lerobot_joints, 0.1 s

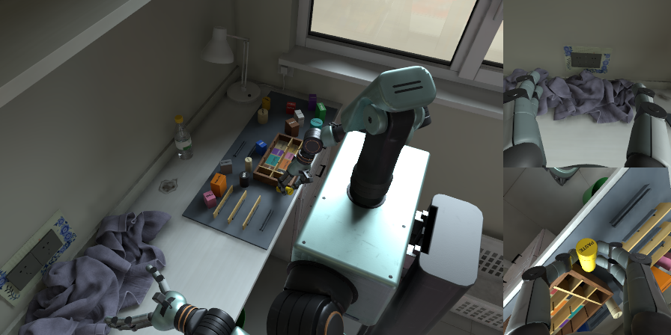R joints -38 65 109 69 -45 -40, 329 -402 70, 23 26 -94, 60 72 35, 21, tips 0 -19 145, 12 19 147, -12 19 146. L joints -29 6 138 -3 -31 98, 481 246 316, 98 0 -19, 0 -100 0, 126, tips 0 75 145, 12 -74 147, -12 -74 147. Torso joints 810. Base. Camera 42 474 1210, 30 -60 -74, -90 -44 -1
{"right_j1.pos": -37.6, "right_j2.pos": 65.2, "right_j3.pos": 108.6, "right_j4.pos": 69.0, "right_j5.pos": -44.9, "right_j6.pos": -39.8, "right_grip.pos": 17, "right_thumb_x.pos": 0.0, "right_thumb_y.pos": -19.5, "right_thumb_z.pos": 145.0, "right_index_x.pos": 11.5, "right_index_y.pos": 18.9, "right_index_z.pos": 146.6, "right_middle_x.pos": -11.5, "right_middle_y.pos": 18.7, "right_middle_z.pos": 146.2, "left_j1.pos": -28.6, "left_j2.pos": 5.7, "left_j3.pos": 138.0, "left_j4.pos": -3.0, "left_j5.pos": -30.5, "left_j6.pos": 98.1, "left_grip.pos": 100, "left_thumb_x.pos": 0.0, "left_thumb_y.pos": 75.1, "left_thumb_z.pos": 145.4, "left_index_x.pos": 11.5, "left_index_y.pos": -74.1, "left_index_z.pos": 146.5, "left_middle_x.pos": -11.5, "left_middle_y.pos": -74.1, "left_middle_z.pos": 146.5, "t1.pos": 810.5, "forward.pos": 0.0, "left.pos": 0.0, "turn_left.pos": 0.0}

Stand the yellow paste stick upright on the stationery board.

{"right_j1.pos": -31.6, "right_j2.pos": 62.4, "right_j3.pos": 103.4, "right_j4.pos": 79.9, "right_j5.pos": -52.6, "right_j6.pos": -40.0, "right_grip.pos": 5, "right_thumb_x.pos": 0.0, "right_thumb_y.pos": -5.8, "right_thumb_z.pos": 139.8, "right_index_x.pos": 11.5, "right_index_y.pos": 8.5, "right_index_z.pos": 142.8, "right_middle_x.pos": -11.5, "right_middle_y.pos": 8.8, "right_middle_z.pos": 143.3, "left_j1.pos": -28.6, "left_j2.pos": 5.7, "left_j3.pos": 138.0, "left_j4.pos": -3.0, "left_j5.pos": -30.5, "left_j6.pos": 98.1, "left_grip.pos": 100, "left_thumb_x.pos": 0.0, "left_thumb_y.pos": 75.2, "left_thumb_z.pos": 145.4, "left_index_x.pos": 11.5, "left_index_y.pos": -74.1, "left_index_z.pos": 146.5, "left_middle_x.pos": -11.5, "left_middle_y.pos": -74.1, "left_middle_z.pos": 146.5, "t1.pos": 810.5, "forward.pos": 0.0, "left.pos": 0.0, "turn_left.pos": 0.0}
